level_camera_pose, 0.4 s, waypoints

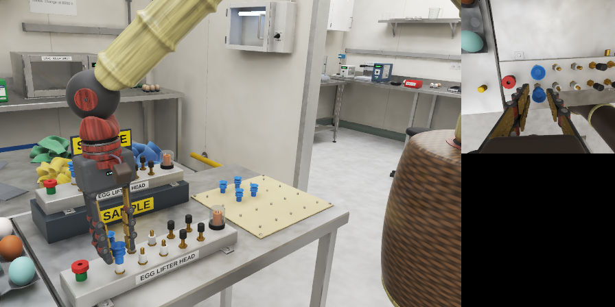R -194 374 579, 8 100 1, 75 -7 66, 36. Base. Camera 1319, 1 31 95, 100 -5 0
R452593395508600501575493566036 B500500500

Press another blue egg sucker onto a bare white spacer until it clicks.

R452591395509600501575493566035
